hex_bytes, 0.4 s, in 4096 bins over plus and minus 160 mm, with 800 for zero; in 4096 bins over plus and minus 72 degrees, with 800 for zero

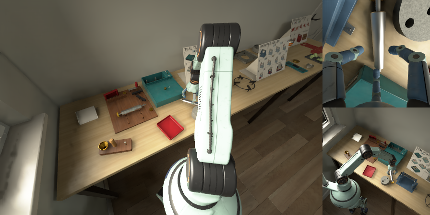R 221 646 614, 5 100 -2, -81 3 -58, 66, tips 0 -39 147, 33 19 146, -39 23 147. Base. Camera 700, 0 78 63, 100 0 0

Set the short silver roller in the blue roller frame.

8607FB7FD7B78836618FA80080080080080080080A7EF800800800800
